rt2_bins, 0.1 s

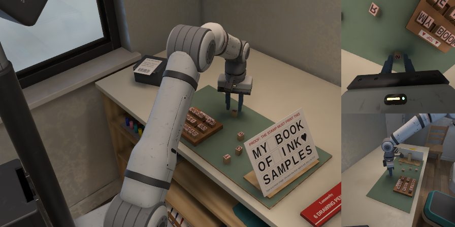R 598 342 55, 0 1 -100, -68 74 0, 30. Camera -80 -481 876, 36 70 -62, 86 -51 -8

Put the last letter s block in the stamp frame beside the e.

0 128 128 124 128 128 128 186
